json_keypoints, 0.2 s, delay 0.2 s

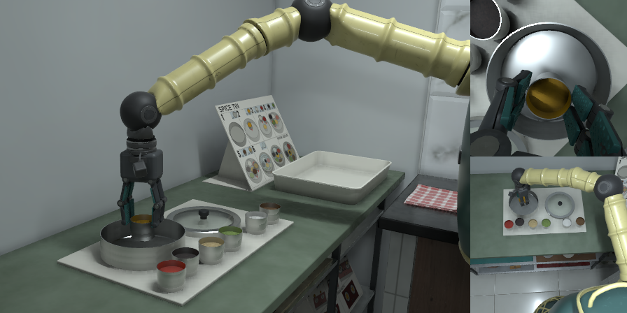R 821 175 98, -1 0 -100, 97 25 -1, 55. Base. Camera 208 1082 498, 39 -89 -23, -91 -41 4
{"arm": {"points": [822.2, 175.6, 217.6, 784.2, 166.0, 98.1, 857.2, 184.5, 97.1]}, "base": [0.0, 0.0, 0.000]}

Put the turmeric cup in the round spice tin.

{"arm": {"points": [821.8, 175.8, 183.6, 786.9, 166.8, 64.0, 854.4, 183.9, 63.3]}, "base": [0.2, 0.0, 0.000]}
